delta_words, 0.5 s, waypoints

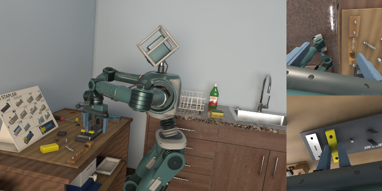R -292 516 1440, -1 100 0, 22 0 97, 17. L -200 397 1150, 0 100 1, -88 0 48, 110. Base. Camera 577, 2 19 98, 100 -9 0

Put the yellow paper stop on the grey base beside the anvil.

R down 18 tipaway 0 close 17 B500500500
